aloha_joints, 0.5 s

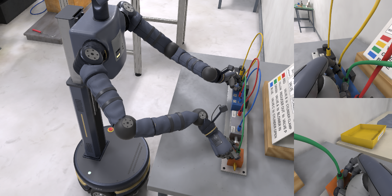R joints 61 41 -71 79 11 -63 135, 746 -312 61, 67 22 -71, 38 -92 8, 3, tips 24 34 106, 18 59 109, 7 45 62, -11 43 56, -22 42 50. L joints 53 4 -52 66 -15 -90 134, 737 110 68, 70 -8 -71, -17 -98 -5, 4, tips 20 -33 107, 18 -59 109, 6 -45 63, -10 -42 56, -22 -42 51. Torso joints 703. Base. Camera 595 -1118 1057, -21 71 -68, 96 27 -1
[0.925, 0.070, -0.912, 1.158, -0.267, -1.572, 2.344, 0.04, 0.020, -0.033, 0.107, 0.018, -0.059, 0.109, 0.006, -0.045, 0.063, -0.010, -0.042, 0.056, -0.022, -0.042, 0.051, 1.059, 0.718, -1.246, 1.386, 0.195, -1.107, 2.350, 0.03, 0.024, 0.034, 0.106, 0.018, 0.059, 0.109, 0.007, 0.045, 0.062, -0.011, 0.043, 0.056, -0.022, 0.042, 0.050, 0.703, 0.000, 0.000, 0.000]

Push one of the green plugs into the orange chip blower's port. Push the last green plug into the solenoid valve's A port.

[0.792, 0.360, -0.880, 1.813, -0.146, -1.741, 2.159, 0.13, 0.018, -0.028, 0.106, 0.017, -0.066, 0.108, 0.006, -0.045, 0.070, -0.010, -0.041, 0.062, -0.022, -0.040, 0.057, 1.049, 1.136, -1.235, 1.807, 0.367, -0.967, 2.229, 0.12, 0.019, 0.029, 0.106, 0.017, 0.066, 0.108, 0.007, 0.044, 0.069, -0.010, 0.040, 0.062, -0.022, 0.041, 0.055, 0.703, -0.001, 0.000, -0.001]
